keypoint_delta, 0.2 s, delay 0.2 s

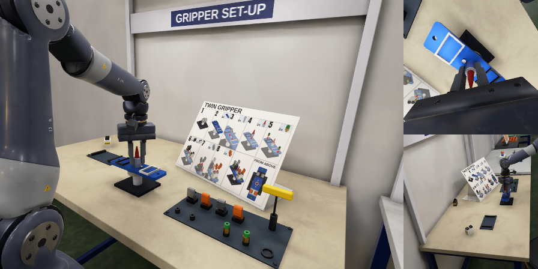R -198 278 681, -1 100 0, -91 0 -42, 24. Base. Camera 373, 1 26 97, 100 -5 0

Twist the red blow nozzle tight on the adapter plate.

R500500500511500504491500496 B500500500
